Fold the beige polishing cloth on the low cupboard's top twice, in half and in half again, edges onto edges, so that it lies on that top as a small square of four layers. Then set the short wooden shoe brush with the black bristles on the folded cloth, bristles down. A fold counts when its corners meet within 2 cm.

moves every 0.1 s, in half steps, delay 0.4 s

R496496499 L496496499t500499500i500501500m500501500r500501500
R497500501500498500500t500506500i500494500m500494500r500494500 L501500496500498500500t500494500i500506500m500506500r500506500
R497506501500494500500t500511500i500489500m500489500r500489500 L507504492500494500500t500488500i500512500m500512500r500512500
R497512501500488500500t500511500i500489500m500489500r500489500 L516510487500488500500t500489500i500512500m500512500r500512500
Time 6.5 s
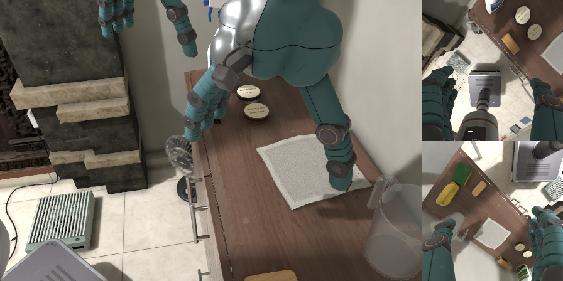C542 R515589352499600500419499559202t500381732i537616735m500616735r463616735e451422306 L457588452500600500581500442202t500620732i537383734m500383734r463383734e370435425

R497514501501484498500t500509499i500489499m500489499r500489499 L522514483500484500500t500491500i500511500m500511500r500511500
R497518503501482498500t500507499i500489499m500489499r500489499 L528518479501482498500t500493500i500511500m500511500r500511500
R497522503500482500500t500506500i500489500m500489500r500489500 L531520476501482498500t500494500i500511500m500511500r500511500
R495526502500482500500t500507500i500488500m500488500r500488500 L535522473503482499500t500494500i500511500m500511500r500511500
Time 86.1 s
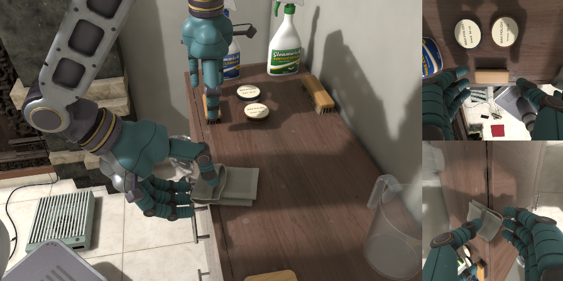C542 R483648380564577510424564488055t500457732i537540734m500541735r463540734e486486367 L491637457500600500511500401131t500581732i537422735m500422735r463422734e423516375

hold
R500494500
R500494500
R500496500
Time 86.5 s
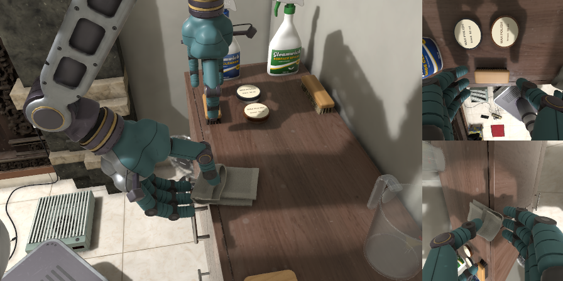C542 R484647380564577510424564488055t500457732i537540734m500541735r463540734e486486367 L491637457500600500511500401131t500581732i537422735m500422735r463422734e423516375

hold
hold
hold
R492474499499500504500t500506500i500495500m500494500r500495500
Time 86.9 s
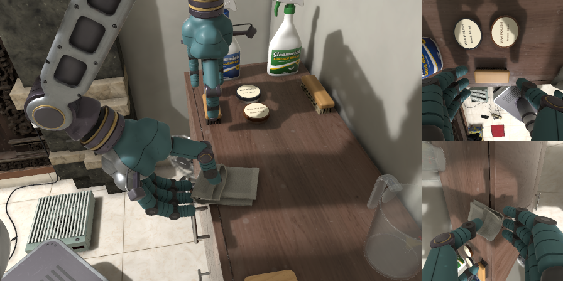C542 R484647380563577510424564488055t500457732i537540734m500541735r463540734e486485366 L491637457500600500511500401131t500581732i537422735m500422735r463422734e423516375

R490454498497500512500t500512500i500489500m500488500r500489500
R496446500498504521500t500513500i500489500m500488500r500488500e487396421
R508450501498506525500t500513500i500489500m500487500r500488500e490394390
R522454505499508530500t500511500i500489500m500489500r500489500e477390391
R529458509502510533500t500506500i500495500m500494500r500495500e461394409
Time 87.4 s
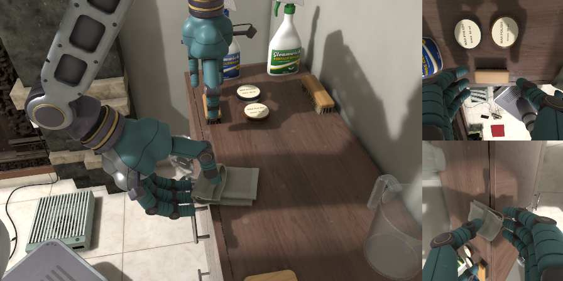C542 R484646380563577510424564488053t500458732i537539734m500539735r463539734e486482366 L491637457500600500510500401131t500581732i537422735m500422735r463422734e423516375

R533466513502510533500t500504500i500495500m500496500r500495500
R538474513502510533500t500502499i500499500m500498499r500499500
R542486515501510529500t500505498i500498499m500497499r500498499
R539496516502510522500t500501500i500501500m500499500r500499500
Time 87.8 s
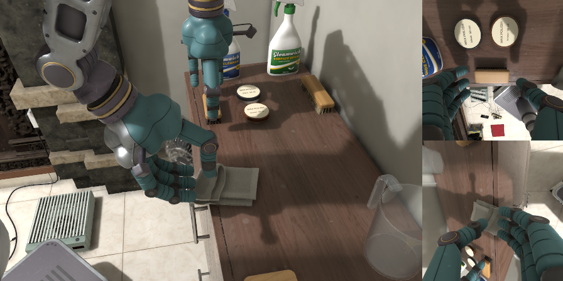C542 R485636380549587506414550490022t500474732i537525734m500524735r463524735e482460347 L491637457500600500511500401131t500581732i537422735m500422735r463422734e423516375

R538502513500510517500t500502500i500499500m500499500r500499500e501504509
R536504512500508515500t500504499i500498500m500498500r500498500e516518493
R537506511500508515500t500499500i500498500m500501500r500499500e529532475
R537506509500508515500m500501500e541542463
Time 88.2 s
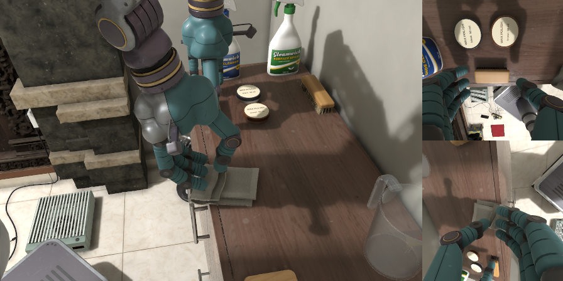C542 R492632382530595503405530497014t500477732i537522734m500520734r463521735e473445338 L491637457500600500510500401131t500581732i537422735m500422735r463422734e423516375

R536508506500508515500e544548460
R536514508500508517500
R529522508500508517500
R521530506
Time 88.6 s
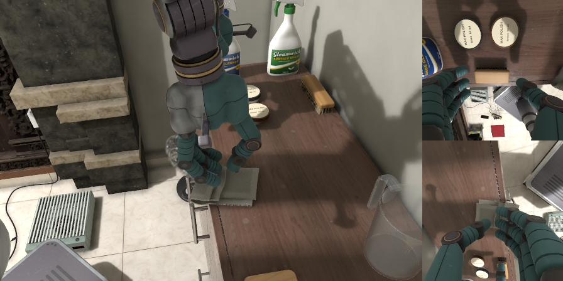C542 R499634384516599501401516503010t500481731i537520734m500518734r463519734e475447337 L491637457500600500510500401131t500581732i537422735m500422735r463422734e423516375

R510534502501502503500
R500528500
R500520500 L496494500
R498516499
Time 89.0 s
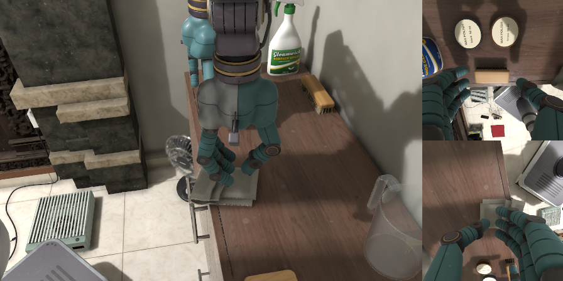C542 R507638386500600499401500510013t500478731i537520734m500520734r463519734e485458329 L491637457500600500511500401131t500581732i537422735m500422735r463422734e423515375

R496514500
R496508500
hold
hold
